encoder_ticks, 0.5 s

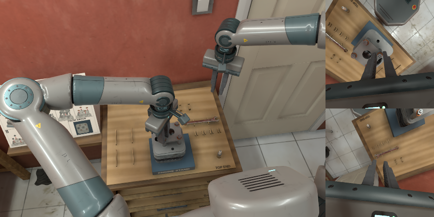R joints 133 20 -126 98 -50 71 89, 583 -102 285, 0 0 -100, 52 85 0, 22. L joints 123 34 -107 129 -67 76 140, 435 127 234, 0 1 -100, -79 61 0, 20. Torso joints 634. Base. Camera -5 151 1017, 59 -4 -81, -12 -99 -4
3564,2277,610,3161,1475,2855,3060,22,3449,2435,831,3512,1287,2913,3641,20,634,0,0,2048

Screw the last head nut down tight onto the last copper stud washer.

3564,2278,610,3161,1475,2855,3060,22,3448,2434,831,3511,1288,2914,3644,0,634,0,0,2048
